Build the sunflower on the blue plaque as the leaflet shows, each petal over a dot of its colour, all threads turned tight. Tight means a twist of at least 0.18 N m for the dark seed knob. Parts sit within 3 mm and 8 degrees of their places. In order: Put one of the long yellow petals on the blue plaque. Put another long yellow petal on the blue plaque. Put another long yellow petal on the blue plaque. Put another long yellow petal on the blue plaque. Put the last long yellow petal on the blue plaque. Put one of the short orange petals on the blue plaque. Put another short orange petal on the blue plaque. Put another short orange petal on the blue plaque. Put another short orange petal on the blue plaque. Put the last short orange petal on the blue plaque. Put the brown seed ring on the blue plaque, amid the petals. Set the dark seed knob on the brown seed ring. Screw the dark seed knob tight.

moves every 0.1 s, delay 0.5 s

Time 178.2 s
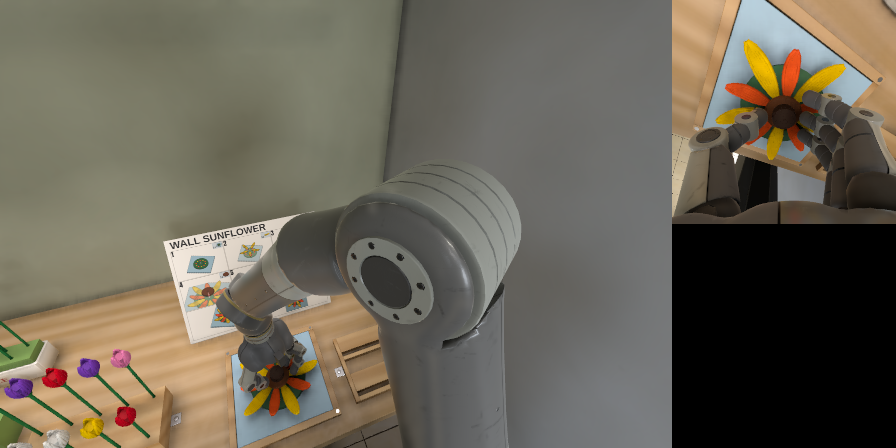C537 R463674332504600505560494580043t500465676i530532678m500532678r470532678e516535286

R501500499499454500500
R501500500500453500500
R501500499500454500500
R502500499500455500500
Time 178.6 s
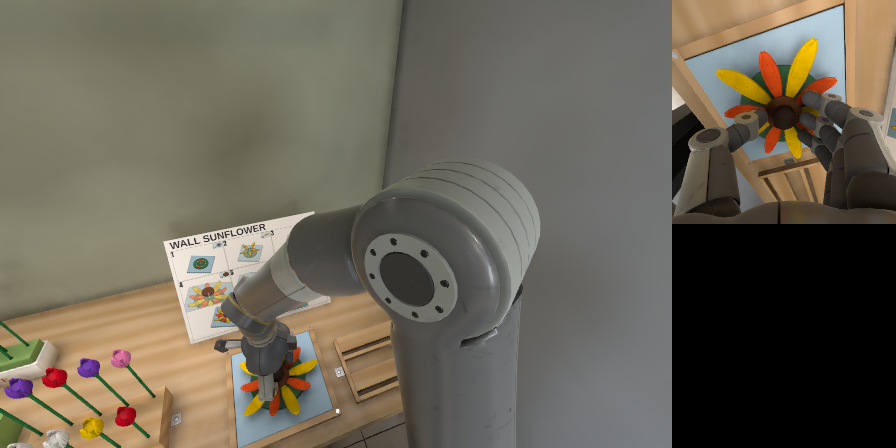C537 R463674331500600506489494599043t500465676i530532678m500532678r470532678e519534286

R502500500500455500500e509501510
R502500500500455500500
R502500501499455500500
R501500501499454500500
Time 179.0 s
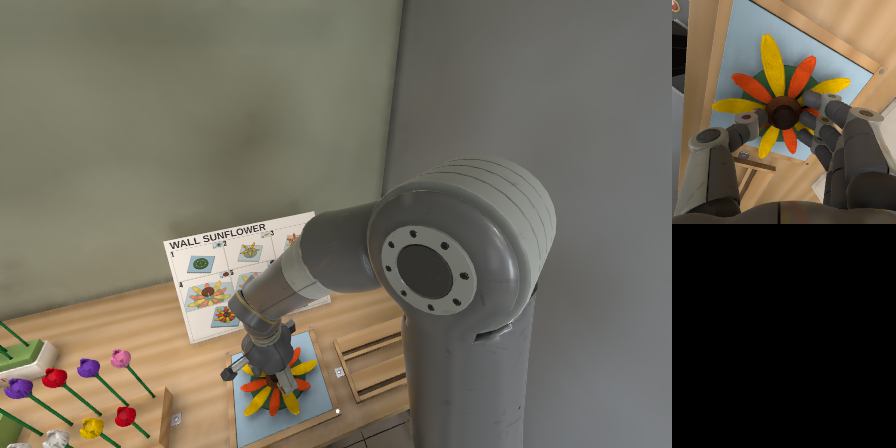C537 R464674330496600504427494568043t500465676i530532678m500532678r470532678e522534287

R501500501500452500500
R501500501500451500500
R500500501500450500500
R501500502500448500500
